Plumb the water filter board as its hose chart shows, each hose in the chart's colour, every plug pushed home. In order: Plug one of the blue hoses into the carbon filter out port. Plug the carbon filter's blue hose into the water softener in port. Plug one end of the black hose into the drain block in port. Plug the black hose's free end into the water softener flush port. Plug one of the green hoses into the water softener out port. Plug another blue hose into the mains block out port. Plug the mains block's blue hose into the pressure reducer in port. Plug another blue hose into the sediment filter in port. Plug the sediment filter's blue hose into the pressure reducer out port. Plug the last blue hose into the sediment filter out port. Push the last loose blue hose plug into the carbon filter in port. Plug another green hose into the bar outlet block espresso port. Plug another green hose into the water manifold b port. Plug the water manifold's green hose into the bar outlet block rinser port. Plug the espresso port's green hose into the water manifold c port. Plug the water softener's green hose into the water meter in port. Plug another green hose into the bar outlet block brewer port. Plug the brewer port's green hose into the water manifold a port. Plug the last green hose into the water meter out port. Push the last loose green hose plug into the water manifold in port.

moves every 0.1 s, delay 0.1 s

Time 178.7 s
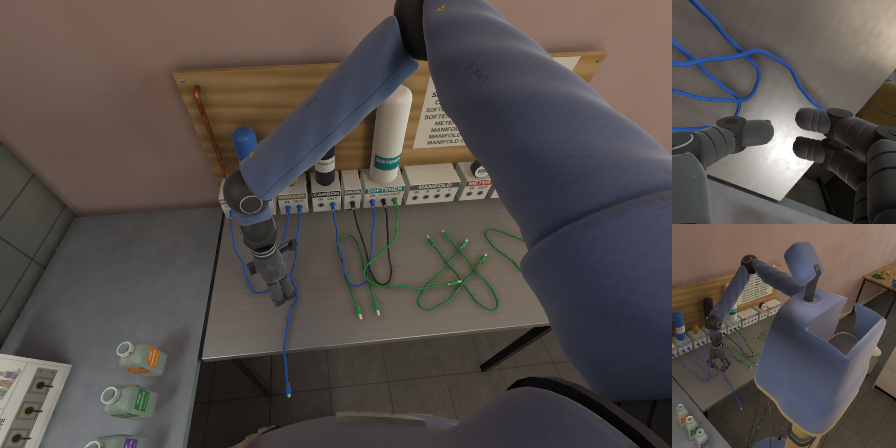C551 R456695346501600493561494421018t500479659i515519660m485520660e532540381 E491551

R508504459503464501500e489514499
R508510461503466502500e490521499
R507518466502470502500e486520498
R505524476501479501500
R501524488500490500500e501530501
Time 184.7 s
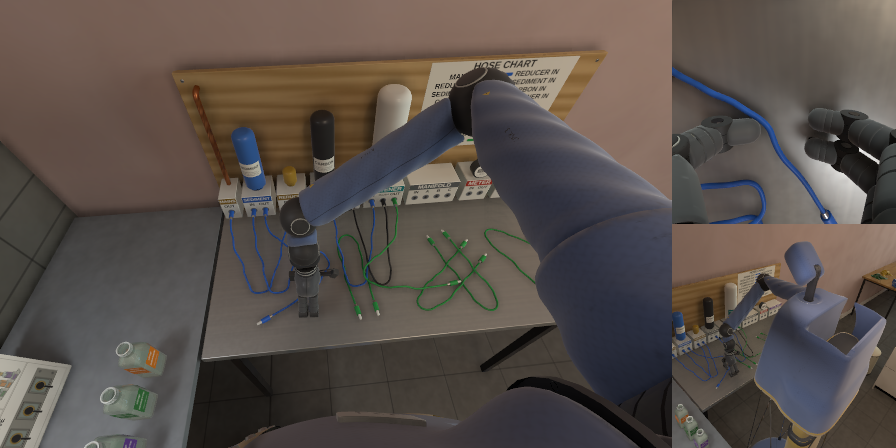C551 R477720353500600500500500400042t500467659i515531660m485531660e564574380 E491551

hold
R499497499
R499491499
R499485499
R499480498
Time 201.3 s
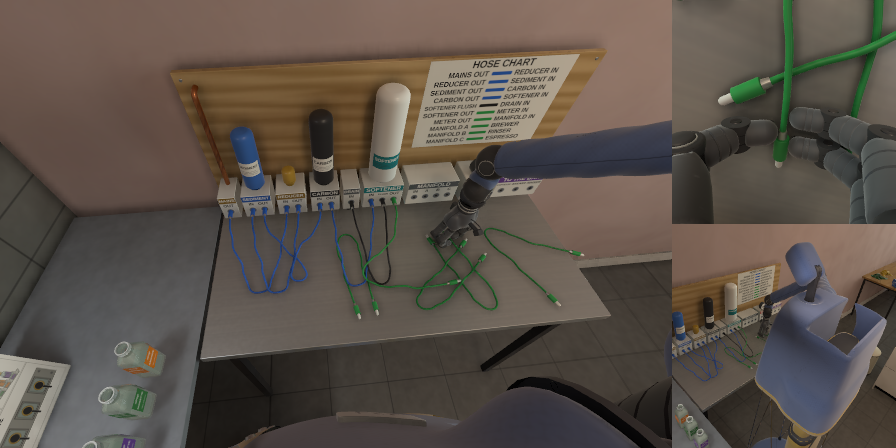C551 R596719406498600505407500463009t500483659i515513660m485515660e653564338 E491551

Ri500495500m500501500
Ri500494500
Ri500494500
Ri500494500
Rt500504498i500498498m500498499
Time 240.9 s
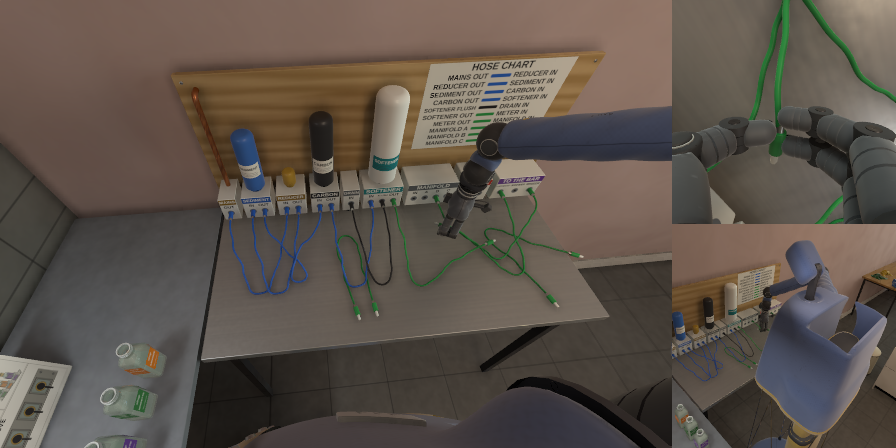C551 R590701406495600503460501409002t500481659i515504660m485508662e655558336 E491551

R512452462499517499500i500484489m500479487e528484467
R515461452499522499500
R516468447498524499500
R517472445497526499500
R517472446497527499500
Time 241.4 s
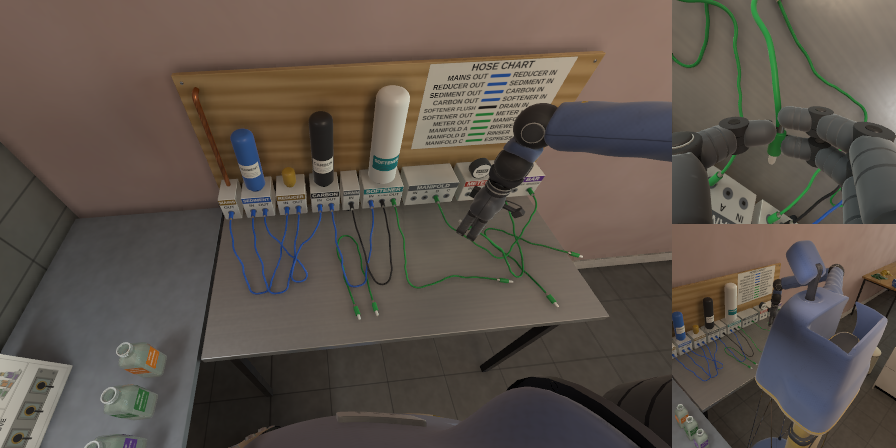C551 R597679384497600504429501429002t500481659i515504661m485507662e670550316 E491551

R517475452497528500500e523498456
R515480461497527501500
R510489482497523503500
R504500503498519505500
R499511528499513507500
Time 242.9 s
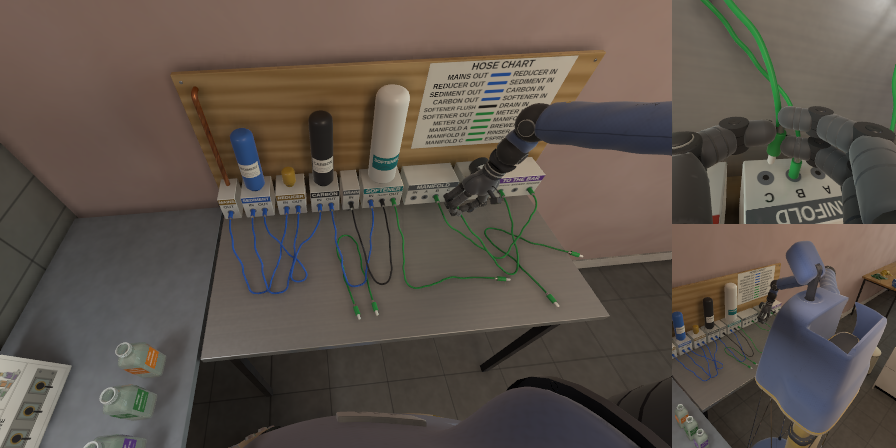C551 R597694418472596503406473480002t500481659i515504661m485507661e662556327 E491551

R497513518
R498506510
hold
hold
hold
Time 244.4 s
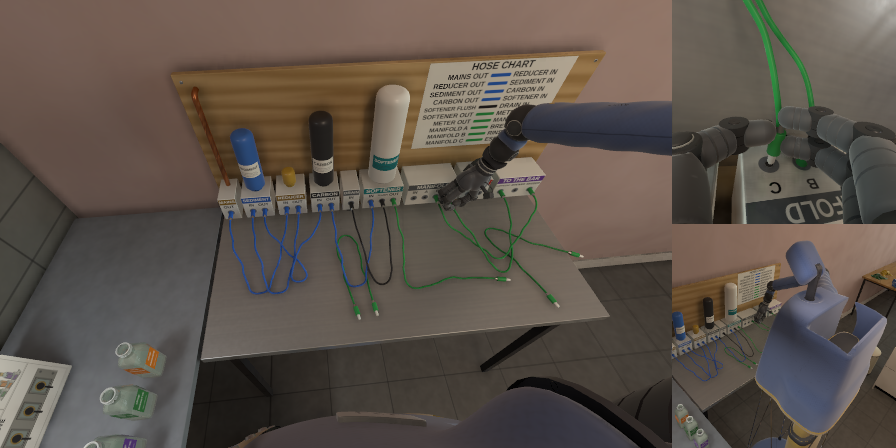C551 R596699428469595503408471473002t500481659i515504661m485507661e655560335 E491551

R499498505
R499498505
hold
R498497502
hold
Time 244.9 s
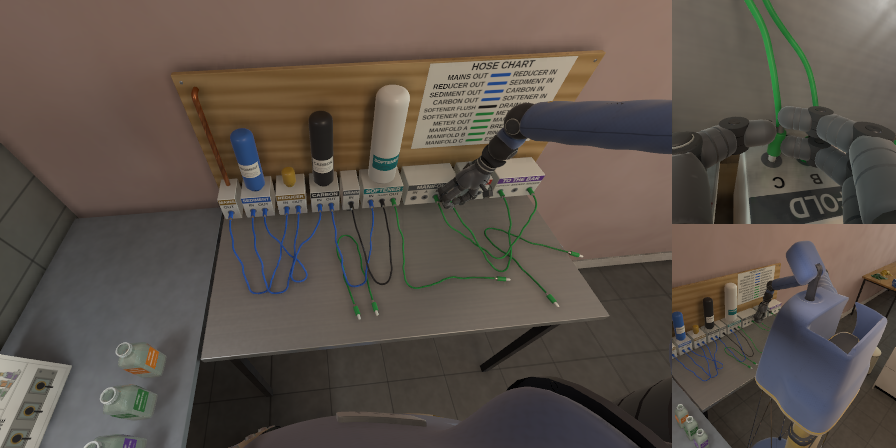C551 R596699430469595503408471473002t500481659i515504661m485507661e654560336 E491551

hold
R498498504
R497497506
R497497507
R497497507
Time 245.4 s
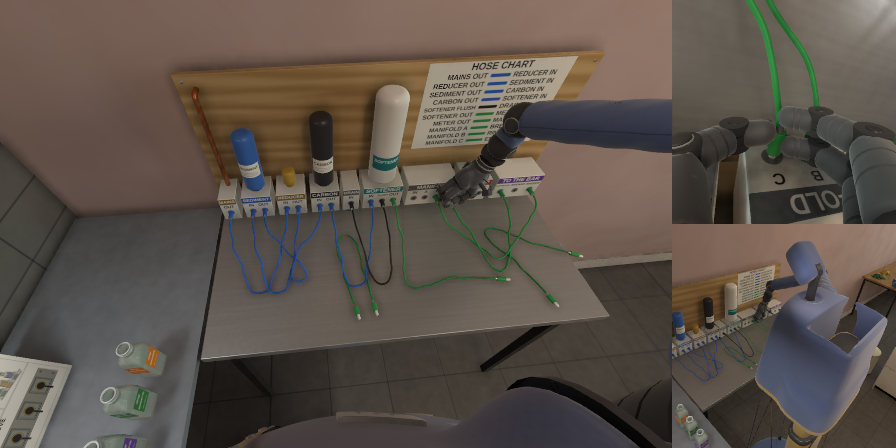C551 R596699431469595503408471474002t500481659i515504661m485507661e653560337 E491551

R497497509e490498510
R497497511e489499511
R497497512
R497497513
R497497510
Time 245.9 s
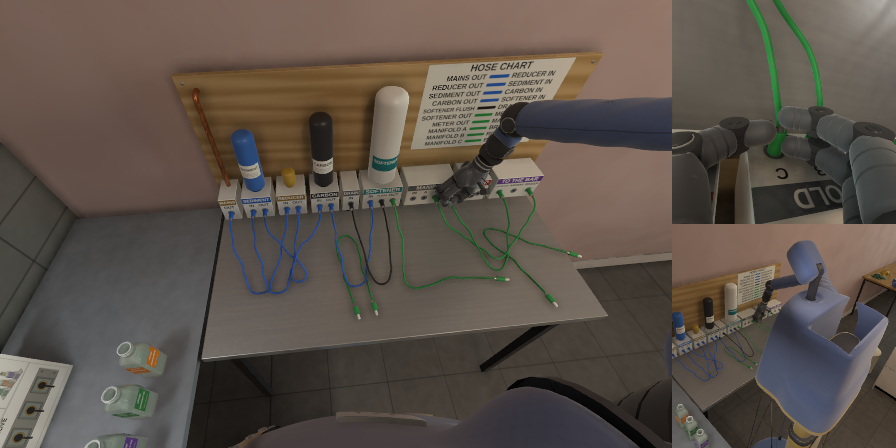C551 R596699434469595503408471474002t500481659i515504661m485508662e651561340 E491551

R497497509
R498497503
R498497498
R498497497
hold
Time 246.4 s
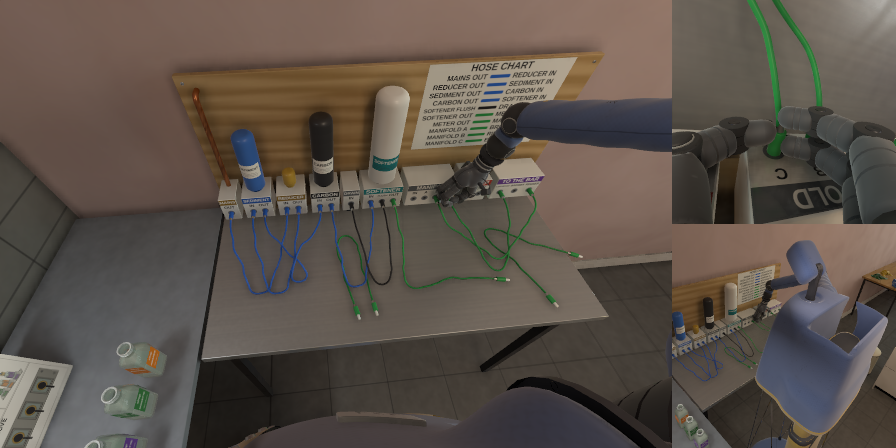C551 R596699432469595504408471474002t500481659i515504661m485507662e652560339 E491551

hold
Rt500520488i500486490m500482489
Rt500511494i500498495m500494494
Rt500501498i500511498m500508497
Rt500497500i500515499m500513499
Rt500497500i500514499m500513500
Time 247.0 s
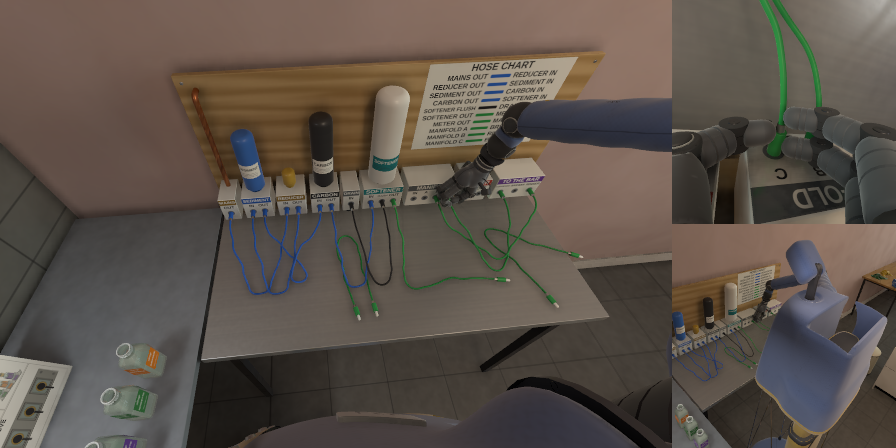C551 R596699432469595504408471473008t500480659i515511660m485510659e653560338 E491551

Ri500509500m500508501
Ri500503500
hold
R502493497t500497499i500502500m500502500
R505483493
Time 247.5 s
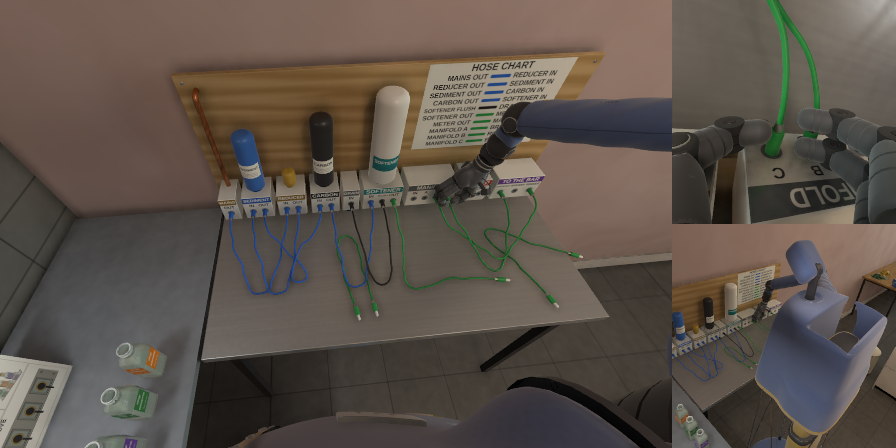C551 R596699432469595503408471473021t500477659i515521660m485521660e653560338 E491551

R510477485500505499500m500502500
R514478475500514498500t500500501
R517484466500524496500
R517492460499531495500t500501500e528499463
R516498458498536495500e524501465
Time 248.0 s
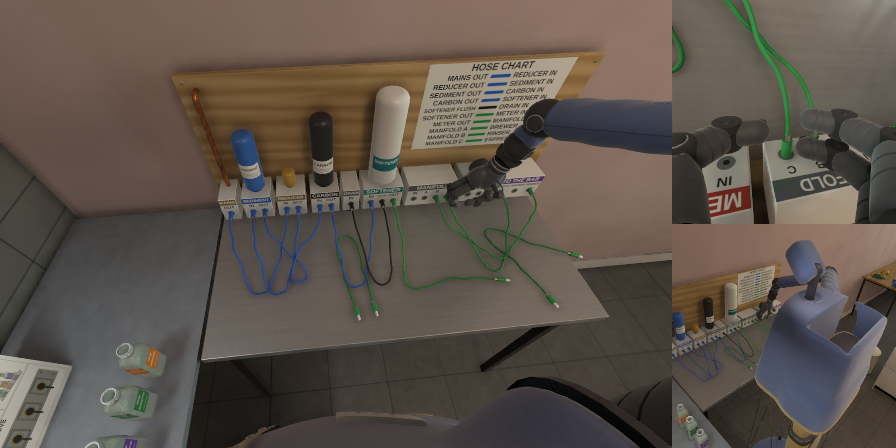C551 R603690420475596511403475498026t500475659i515523660m485523660e664557324 E491551

R516500459497537495500e519501470
R516501459496537495500e516502473
R516501459496537496500e512502478
R517501458495537496500e510500482
R517500458494537497500
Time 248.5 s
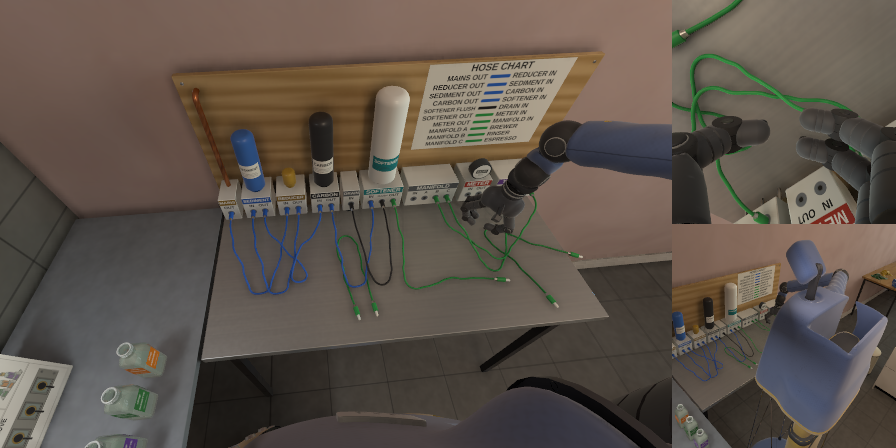C551 R612691398494598516424485563025t500475658i515523660m485523660e675557307 E491551

R517500459494537497500
R517500460494537498500
R517503460493537499500
R516507460493536500500
R514516467495529500500e503502492
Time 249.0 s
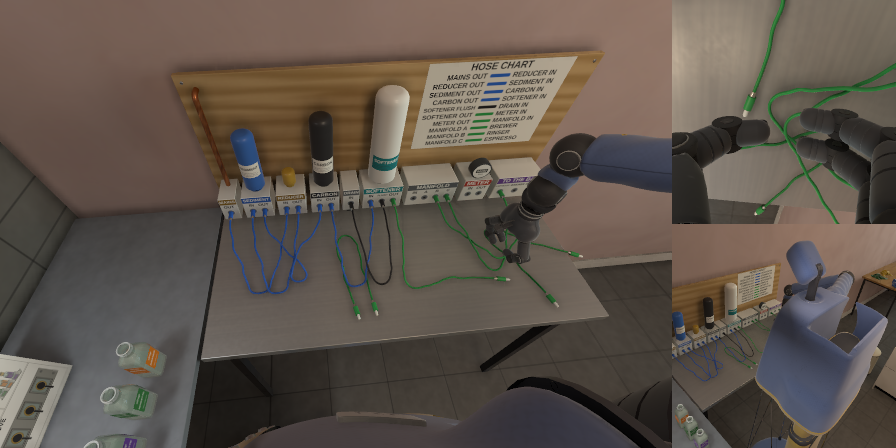C551 R622692376505600506482495598025t500476658i515523660m485523660e679557298 E491551

R509529478496519500500
R504533489498511500500
R500531495
R499520498
R499508499
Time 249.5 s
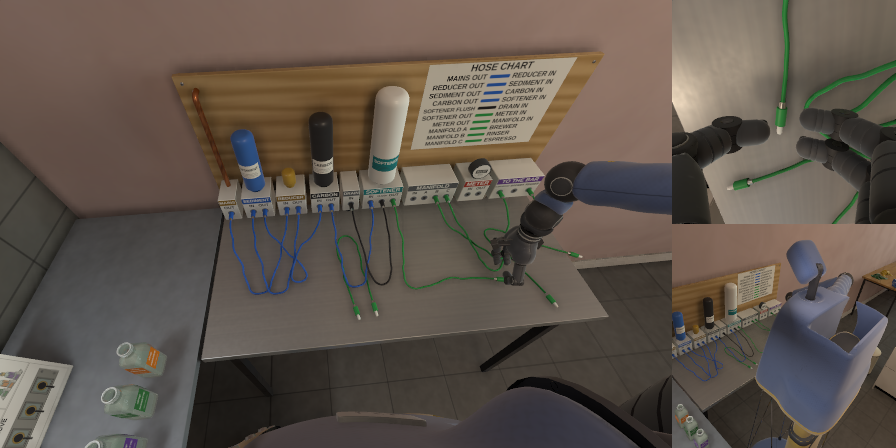C551 R625708368505600500508500600025t500476658i515523660m485523660e678561299 E491551

hold
R499497498500500500500
hold
hold
R497509499
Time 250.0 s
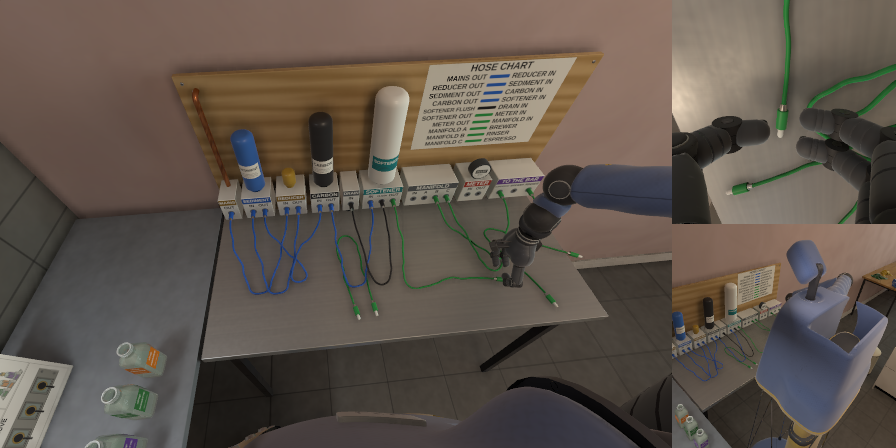C551 R626709368505600500508500600025t500476658i515523660m485523660e678561300 E491551

R496519497500501500500
R496522497
R497520497e495507509
R497515498e495505509
R498511498t500504500i500496500m500496500e496504507
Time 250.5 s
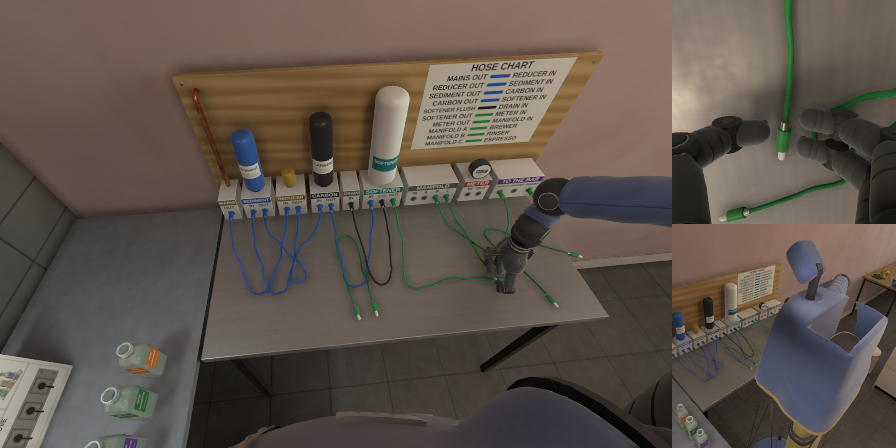C551 R624719367505600499509501600025t500476658i515523660m485523660e676564304 E491551

R499506498t500505500m500495500
R500502498i500495500m500495500
Rt500503500i500495500m500495500
Rt500503500i500495500m500495500
Rt500503500i500495500m500495500
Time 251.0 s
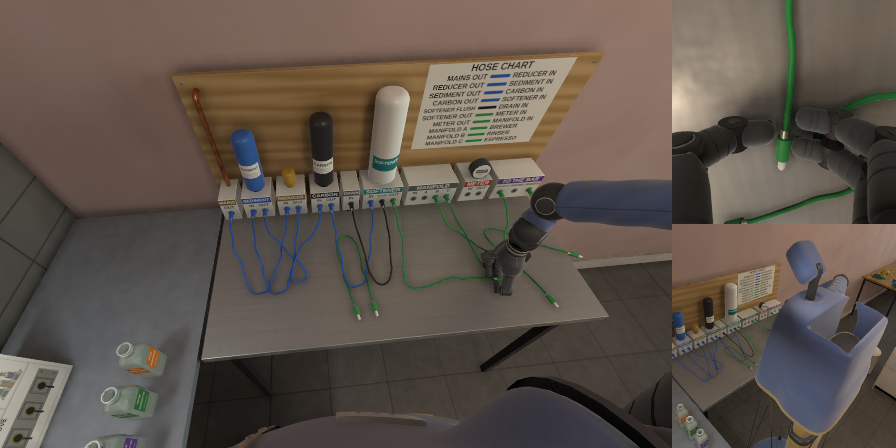C551 R624721367505600500509500600016t500481658i515519660m485518660e675565305 E491551

Rt500503500i500495500m500494500
Rt500503500i500495500m500494500
Rt500504500i500495500m500499499
R499500498t500498500i500494500
hold
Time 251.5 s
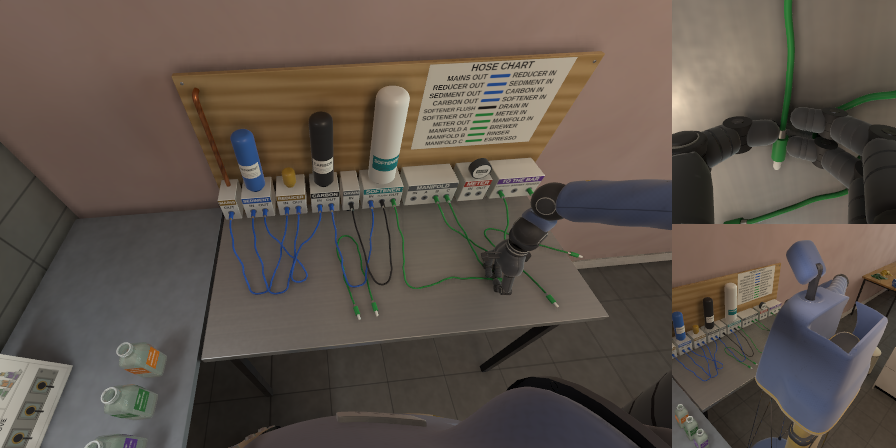C551 R624721367505600500509500600008t500484659i515515661m485514661e675565305 E491551

Ri500494500
Ri500494500
hold
Ri500494500
Ri500494500
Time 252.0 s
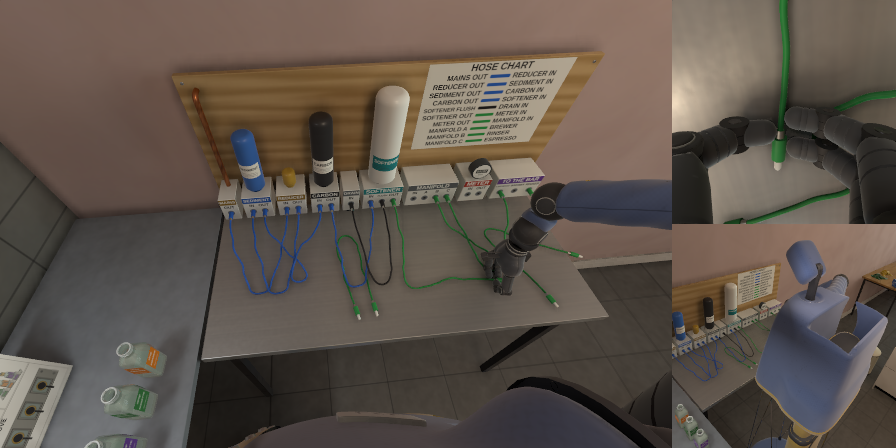C551 R624721367505600500509500600008t500481659i515510661m485514660e675565305 E491551

R499498498
R499495498t500503499i500499499m500499500
R499490498t500507497i500497497m500496498
R500482499
R500478499t500504498i500498498m500497499
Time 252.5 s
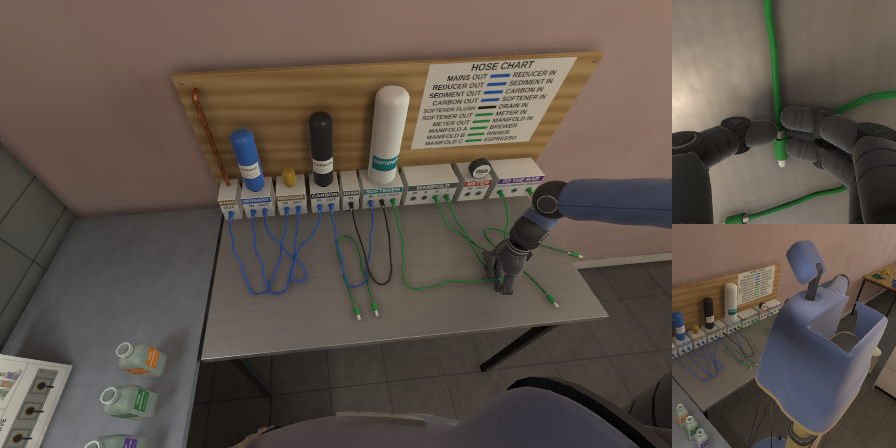C551 R624719367505600500509500600004t500483658i515506660m485513660e675565304 E491551

R499484499i500497499
Rt500504498m500497499
Rt500505498i500496498
Rm500496499
R499496499t500506497i500495497m500495498
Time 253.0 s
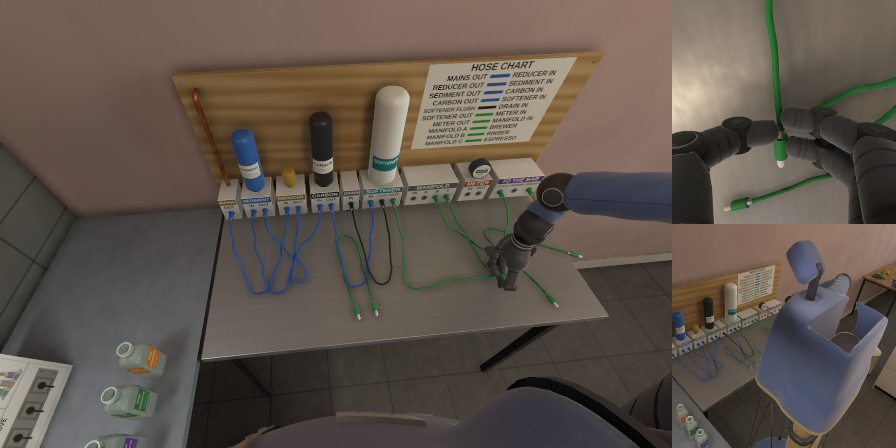C551 R624714367505600500509500600004t500484659i515506660m485513660e677563302 E491551

R499487501500498500500t500506497
R498478505500494500500t500507497i500494497m500494498
R496474516500483499500t500507496m500494497
R494475528500472498500t500508496i500493496e493492516
R493480535500467498500i500492496m500494497
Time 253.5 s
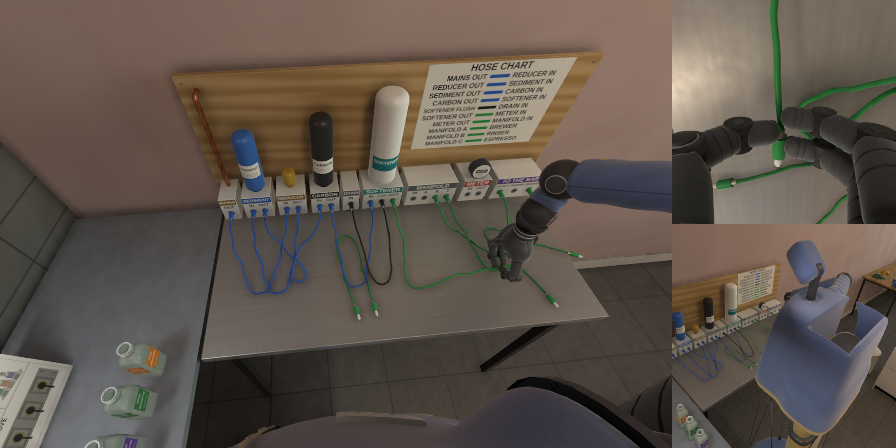C551 R623706373506600501490500600002t500485658i515506661m485511660e677561302 E491551

R493486537501465498500t500508496
R494490535501464498500t500509495i500492495m500493496
R494490535502464498500i500491495
R494490535502464498500t500510495m500492496e489496519
R494490535502464498500i500490494e489494519
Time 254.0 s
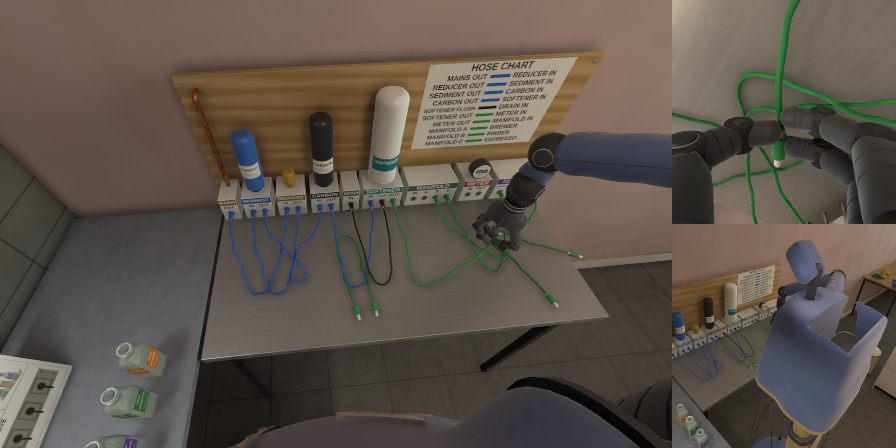C551 R621700393506600507431500572001t500485658i515506661m485511660e672559311 E491551

R493489536502465499500t500511494m500491496e489495518
R493490535502465499500m500490495
R494491536503466500500t500511494i500489494
R495494535503468500500t500512493i500489493
R495499533502476500500i500488493m500489494
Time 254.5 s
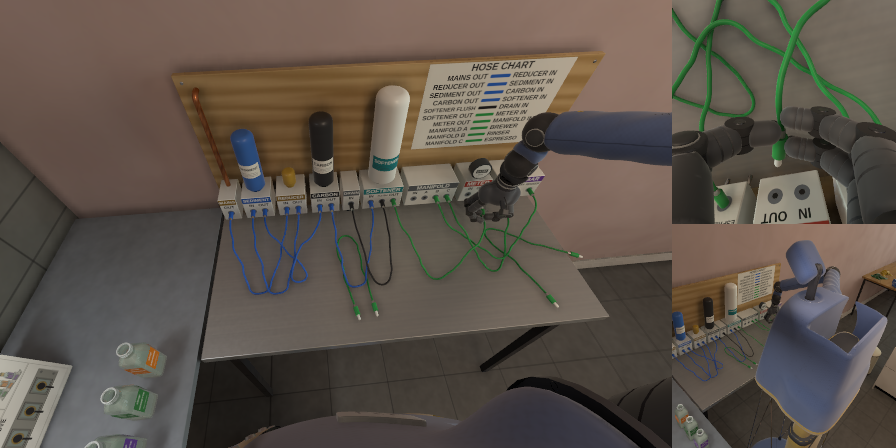C551 R618695413501599513401499515000t500486658i515506661m485512660e667556320 E491551

R495505529501485500500t500513492e483502523
R495509524501492499500i500488492m500488494
R497509519t500514492i500487492
R498505509t500514491m500487493
R499501502501500500500t500515491i500487491
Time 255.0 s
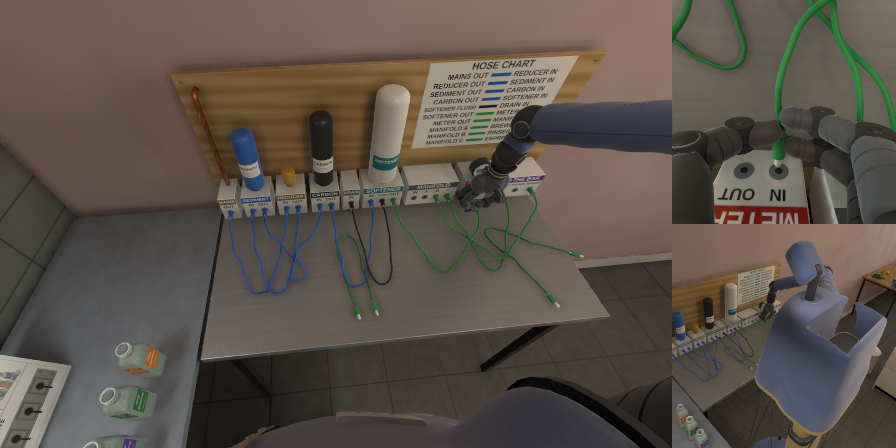C551 R617699427499599514400500495000t500486658i515505661m485512660e659556331 E491551

Ri500486491m500486492
Rt500516490
hold
R500497499500496500500t500517489i500485490
R501496500500493499500m500485491
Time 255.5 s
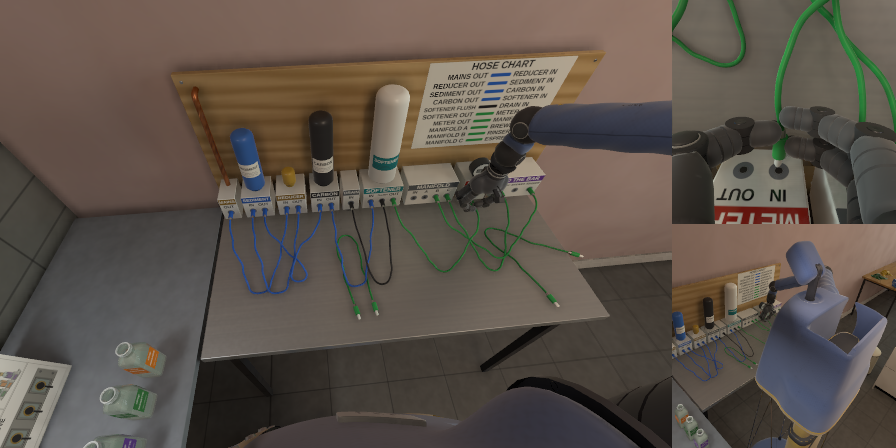C551 R616699427499599514400500494000t500486659i515505661m485512660e659557331 E491551

R501497500500494499500m500484491
R499498501t500518488i500484489
R499498501
R499497502t500519488i500483489
R499498503t500519487m500483490
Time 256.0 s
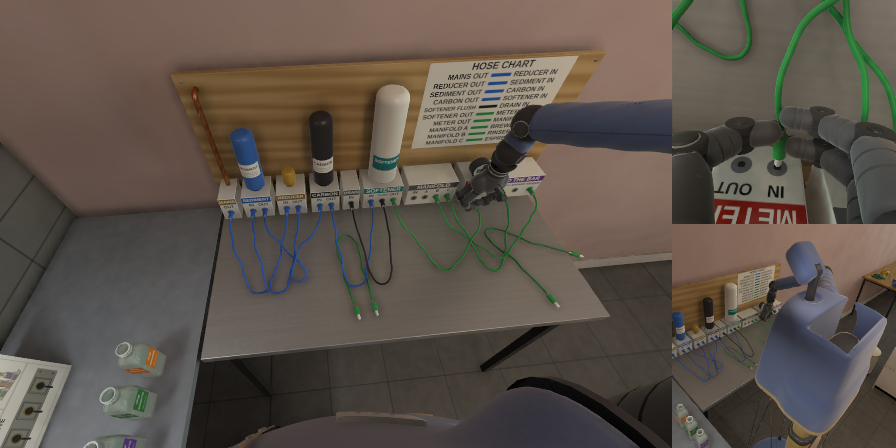C551 R617699428499599514401500487000t500486659i515505661m485512661e658556332 E491551

R498498504t500520487i500482488m500482490
R499498504
R499498504
R498498504m500482489
hold
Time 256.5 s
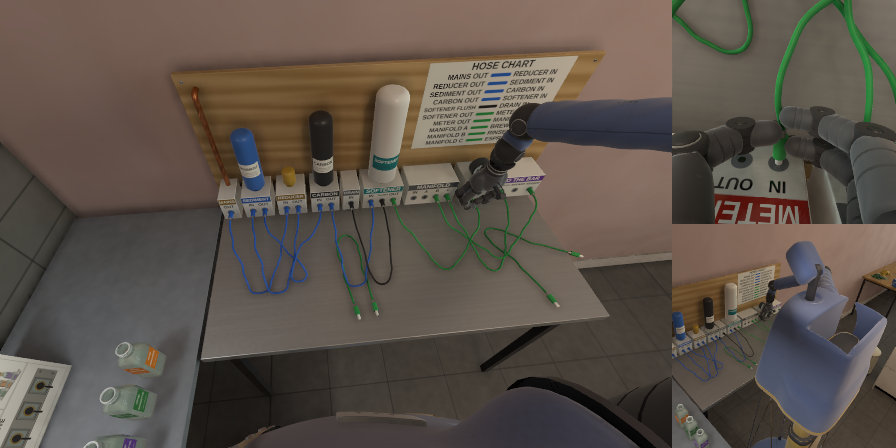C551 R617699430499599514401500487000t500487659i515505662m485512661e657557333 E491551

hold
R498496500
R498494499
R498495502
R498496505
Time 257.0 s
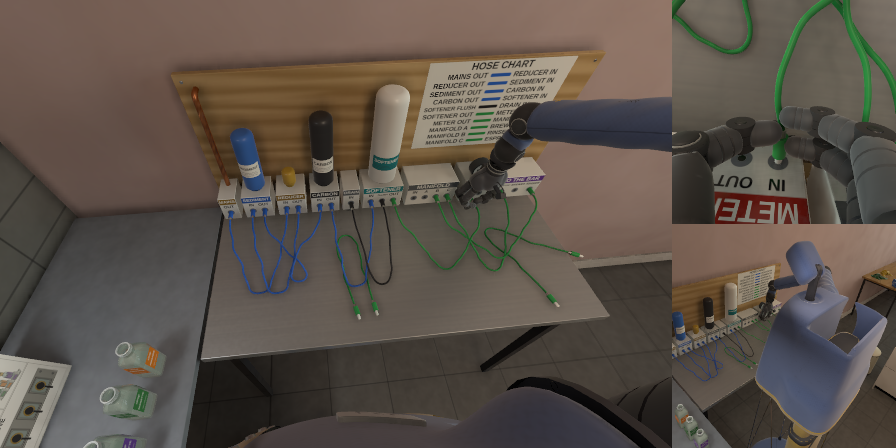C551 R617698430499599514401501487000t500487659i515505661m485512661e657557333 E491551

R497495508
R497496508
R497496509
R497496511
R497496512
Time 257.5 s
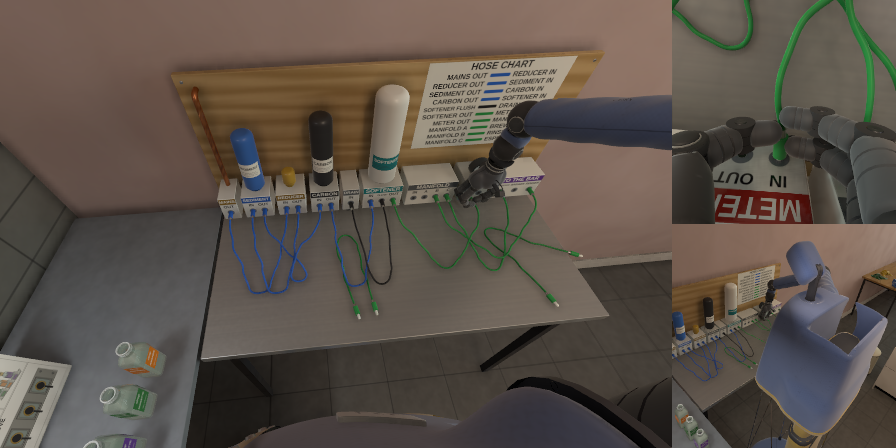C551 R617698432499599513401500487000t500487659i515505662m485512661e656557335 E491551

R497495513
R497496511
R497496509
R498496504501500500500e498497501
R498496498
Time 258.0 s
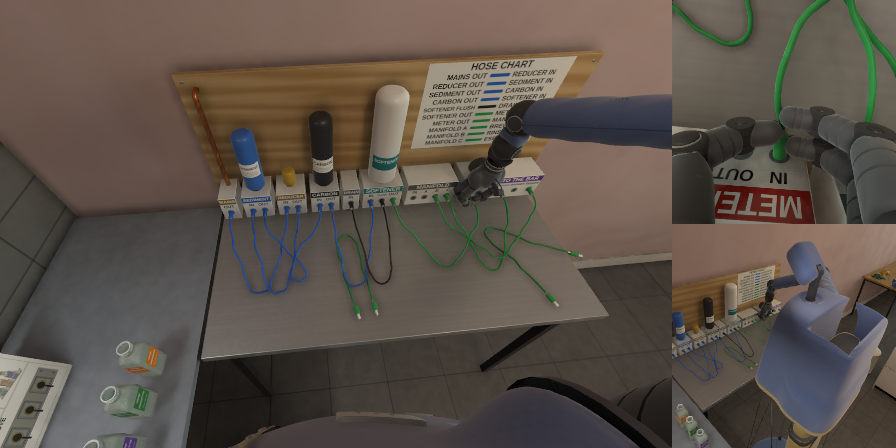C551 R617699434499599513401501487000t500487659i515505662m485512661e655557337 E491551

R498496497
hold
hold
hold
Rt500514490i500489491m500488492
Rt500502497i500504496m500499496
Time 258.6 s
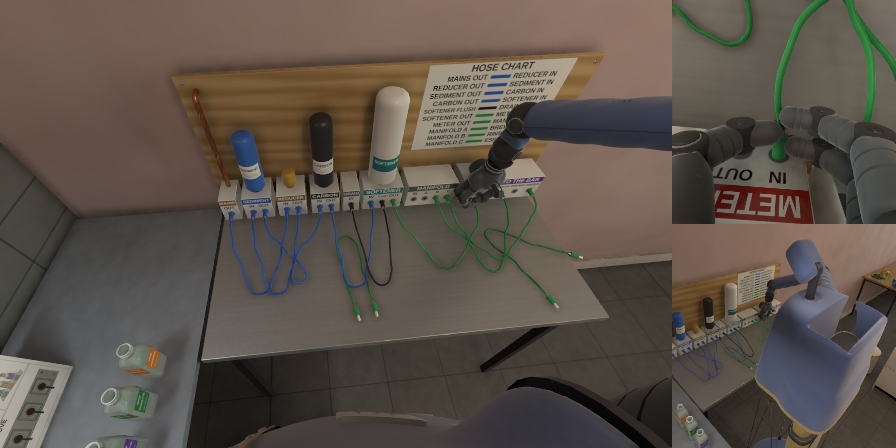C551 R617700432499599513401501487000t500487659i515505662m485512661e655557335 E491551

Rt500493500i500514498m500508498
Rt500491501i500515499m500509499
Rt500492501i500512500m500509501
Rt500497500i500505501m500504501
Ri500501500
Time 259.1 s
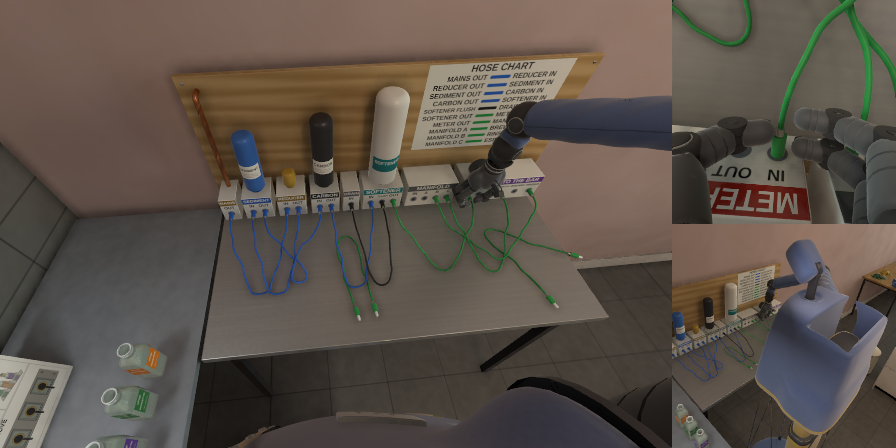C551 R616699432499599514401501487019t500479659i515520660m485519660e656557335 E491551

R500497498t500498499i500502500m500503500
R500487494
R501477488500502500500t500498500m500502500
R506476479500510500500
R512480471499520500500
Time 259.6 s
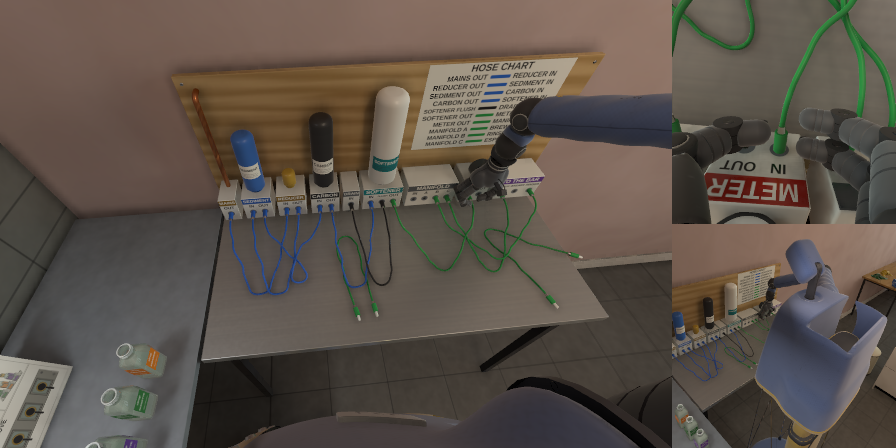C551 R617695430499599514401501488025t500476658i515523660m485523660e658555331 E491551

R516489465499529500500
R519498463499535500500e516502478
R521503463498538501500e513503481
R521502463498538501500e513505480
R521502463498538501500e513505479
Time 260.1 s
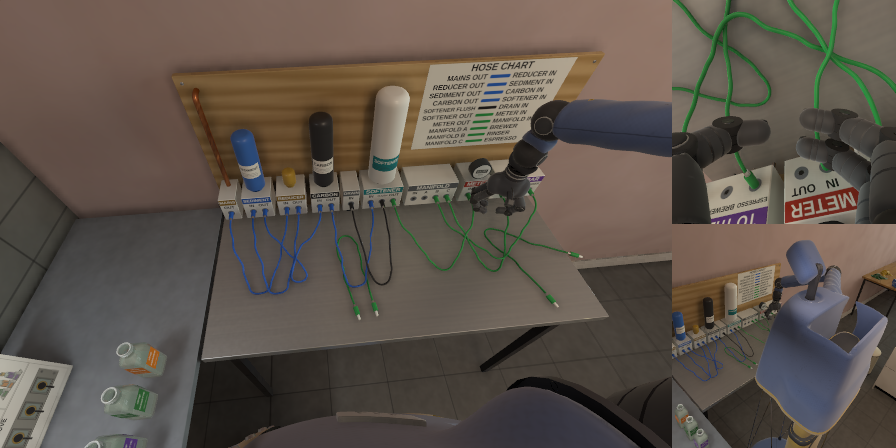C551 R626690412505599511409500542025t500476659i515523660m485523660e668555319 E491551

R521502462499538501500e513504478
R521501463499538501500e513501477
R521501462499538501500
R521502463499538501500
R521503462499538501500
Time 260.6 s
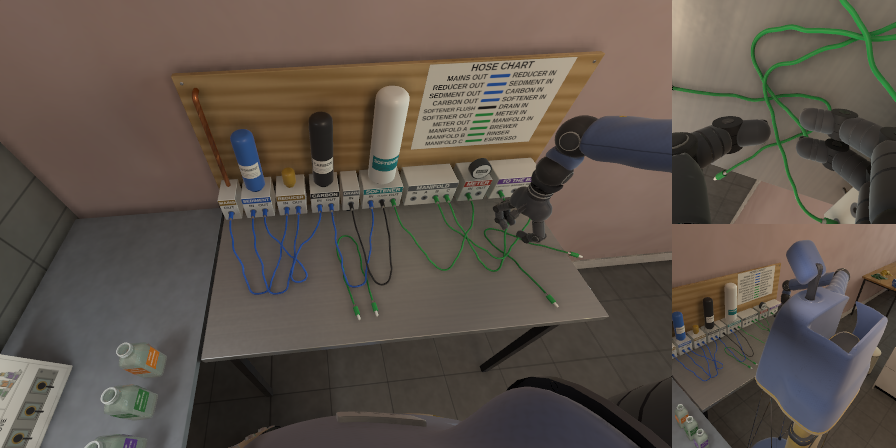C551 R637692392509600505459499591025t500476659i515523660m485523660e676555304 E491551

R521502463499538501500
R521501463499538502500
R521501463500538502500
R522502462500538501500
R521503461500538501500
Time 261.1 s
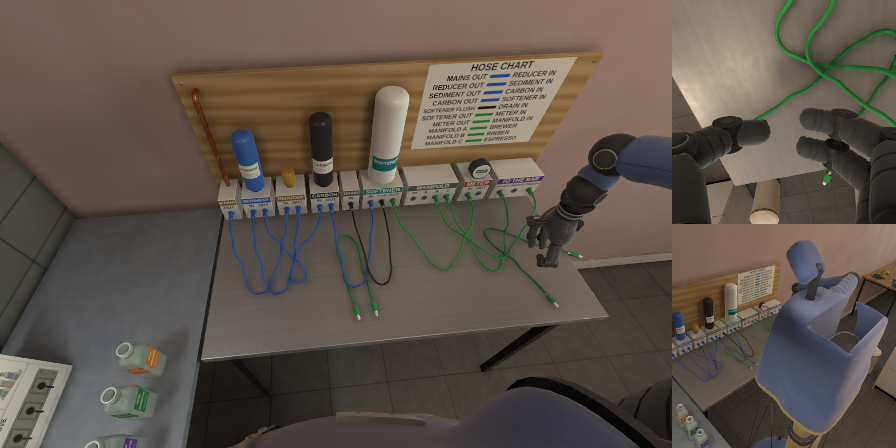C551 R649694372507600498530500595025t500476659i515523660m485523660e683556287 E491551

R520505463501537501500
R518515469501532501500
R514525476500524501500
R507529487500514500500
R502526495
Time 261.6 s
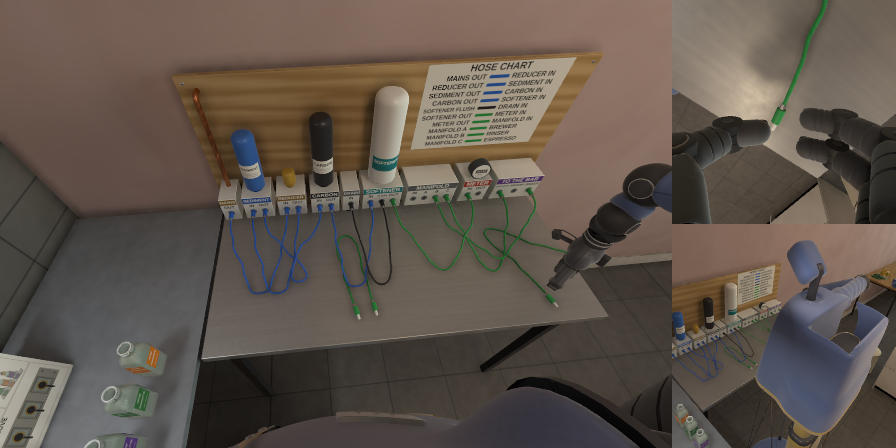C551 R659701355503600496580500560025t500476659i515523660m485523660e687556274 E491551

R499515498
hold
hold
hold
R498509498
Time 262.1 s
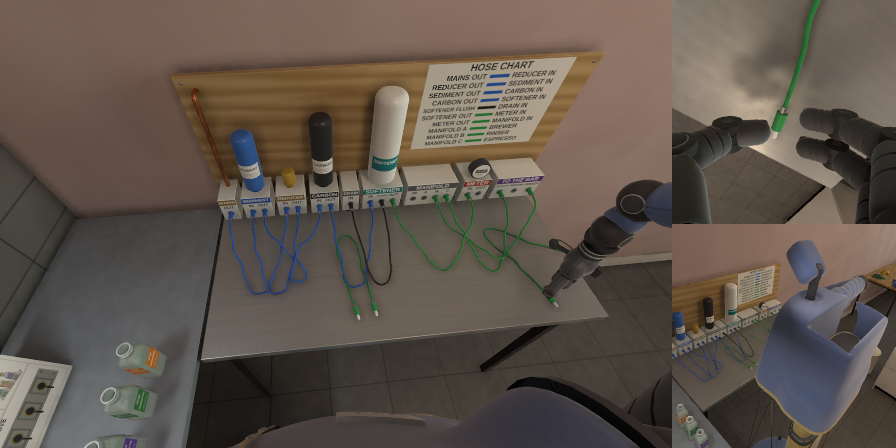C551 R660709353503600496582500557025t500476659i515523660m485523660e686557275 E491551

R496519498500501500500
R496522498
R497519498e497502514
R498515497
R499510499t500505500i500496500m500496500
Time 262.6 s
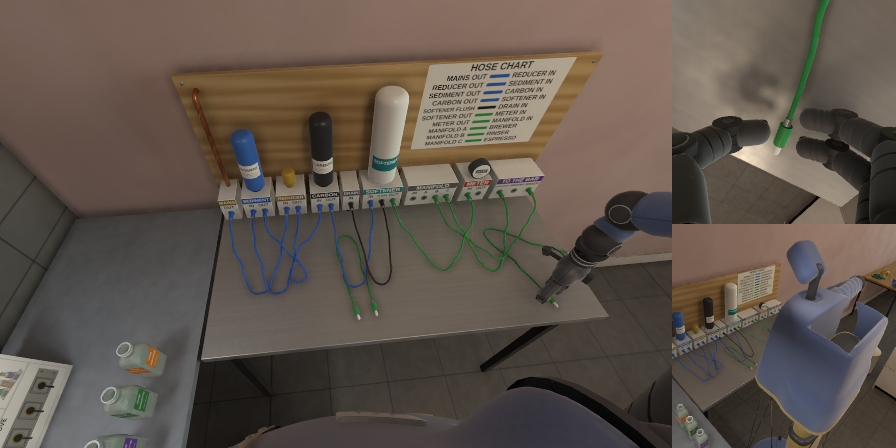C551 R659718353503600495583500556025t500476659i515523660m485523660e685559280 E491551

R499506498t500506500i500495500m500495500
R498502499i500495500m500495500
Rt500503500i500495500m500495500
Rt500502500i500495500m500495500
Rt500503500i500495500m500495500
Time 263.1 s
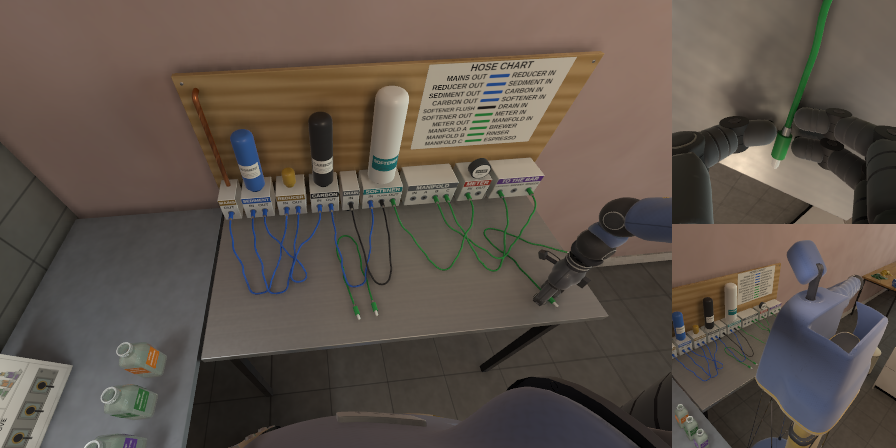C551 R659721353503600496583500556014t500482659i515518660m485518660e684559283 E491551

Rt500503500i500495500m500495500
Rt500499500i500495500m500499500
Ri500495500
Ri500495500m500501500
Ri500495500
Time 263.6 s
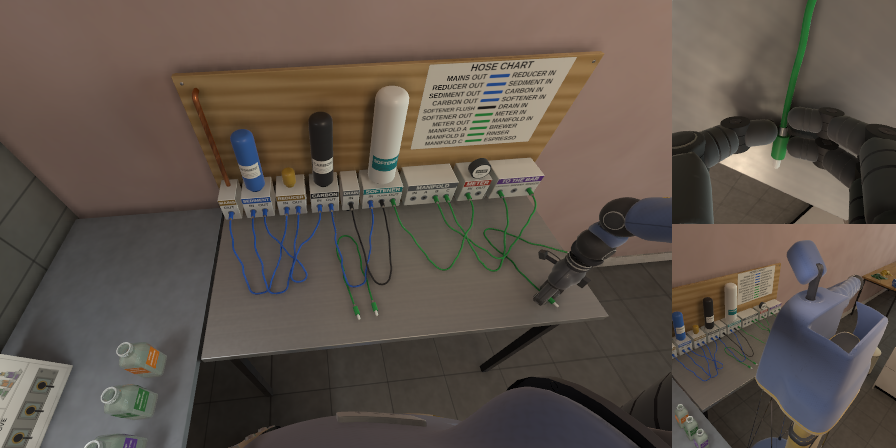C551 R659721353503600496583500556009t500482659i515512660m485514660e684559283 E491551

Ri500495500
Ri500494500
Rt500502499i500498499m500499499
Rt500505498i500498498m500496498
Rt500507497i500497497m500494497
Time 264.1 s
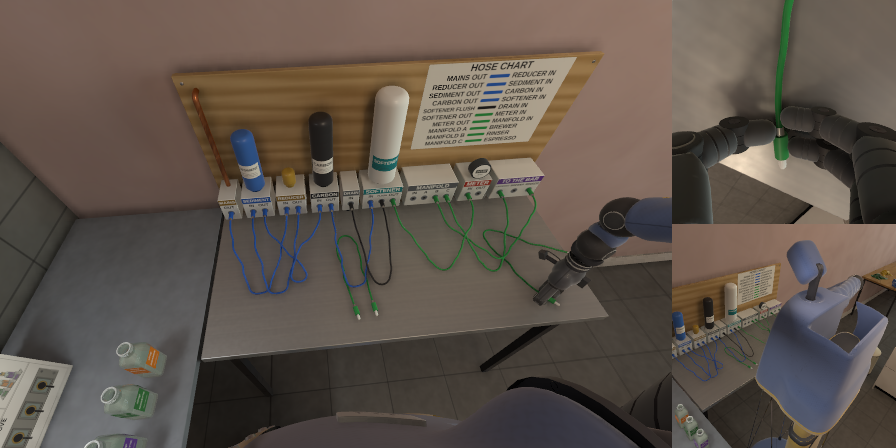C551 R659721353503600496583500556007t500481659i515506661m485515661e684559283 E491551

R499497499i500497498m500495498
R499494499
R500489499
R500482499
R499478499
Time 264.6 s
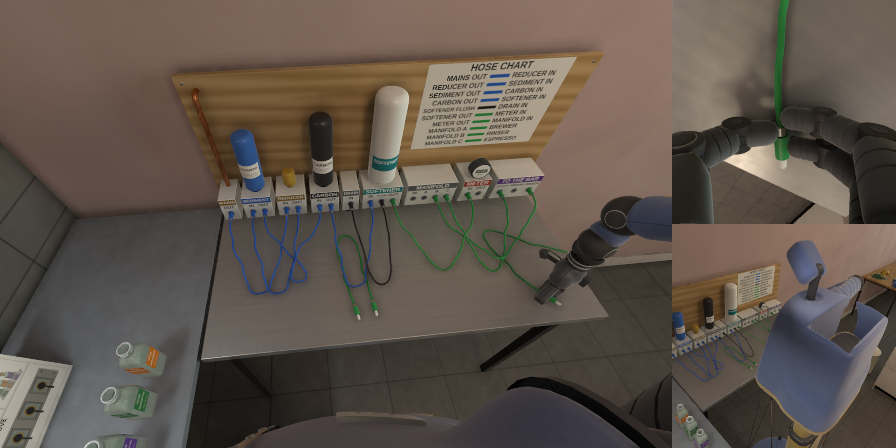C551 R659719353503600496583500556005t500483658i515506660m485514660e684559282 E491551

R499484498
R499493499
hold
hold
R497487498500499500500t500506497i500496498m500494497
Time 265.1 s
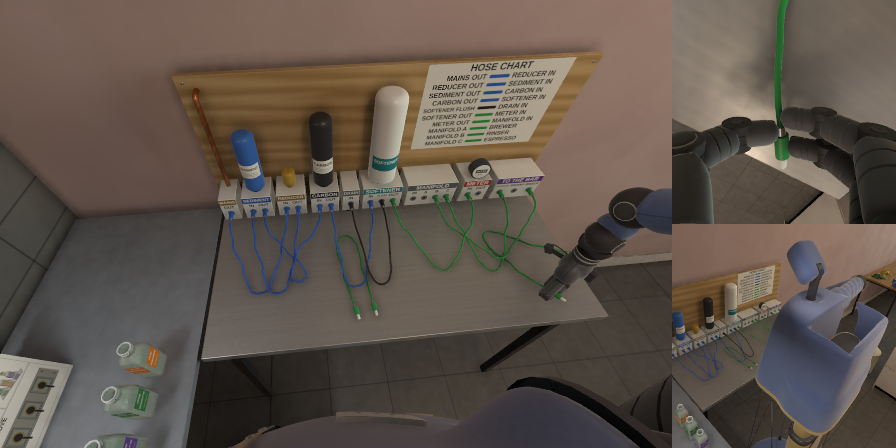C551 R659714353503600496583500556005t500483658i515506660m485514660e686558279 E491551

R492473498501496500500t500509496i500494497m500492497
R479462497501489500500t500509495i500493496m500491496
R464456497501481501500t500511494i500491495m500490495
R455455497501476501500t500513493i500489494m500488494
R450456497500472501500t500515491i500488493m500486493
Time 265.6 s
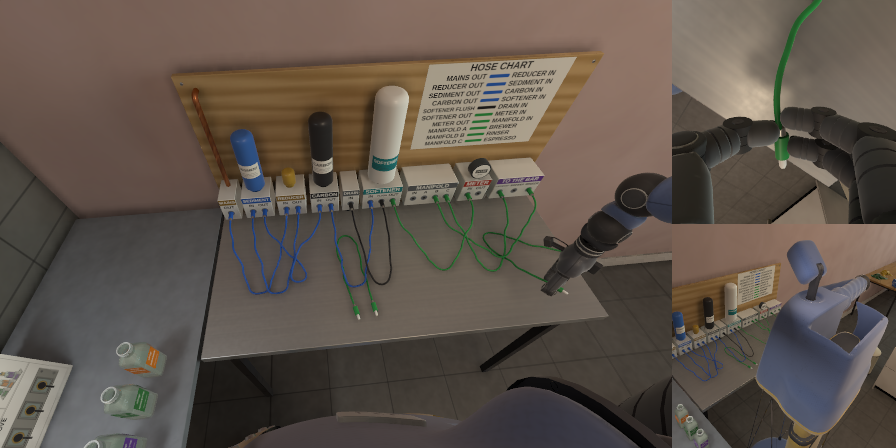C551 R648697352503600498569499572003t500485658i515505660m485514660e687555271 E491551

R449455497500470501500t500517490i500487492m500484492
R449453498500469501500t500519488i500485491m500483491
R451450498499469501500t500519487i500485490m500482490
R453448498499469501500t500520487
R456445500500469502500i500485490
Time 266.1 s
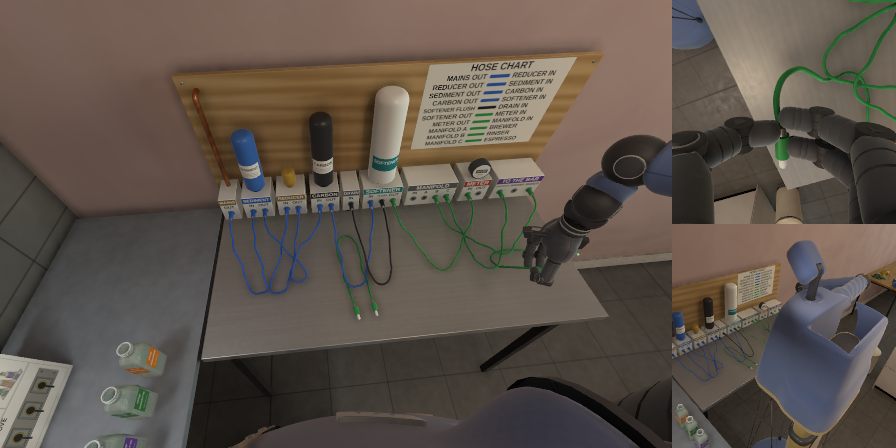C551 R624675352502600501526499597001t500486658i515504660m485513660e687554274 E491551

R458443500500469502500
R461441500502468504500
R465444500504470505500i500484490m500481490
R477461499504480504500
R487479499502490503500
